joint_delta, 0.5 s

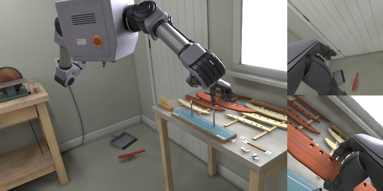R joints -47 51 128 -5 -57 76, 289 -436 151, 0 -1 -100, 88 -48 0, 49, tips 15 14 125, 23 78 125, 5 78 125, -13 77 121, -33 72 110. L joints 4 31 130 26 -92 19, 460 352 293, 1 0 -100, -100 1 -1, 96, tips 15 12 123, 26 -105 124, 5 -106 125, -16 -106 122, -39 -100 104. Torso joints 657. Base. Camera -846 -701 661, 79 49 -36, 48 -87 -13

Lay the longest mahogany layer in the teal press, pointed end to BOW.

R640088561408368112486t504546484i498473493m500484496r501492499l500500500 L501496500498498498500t500500500l500500500 B500500500
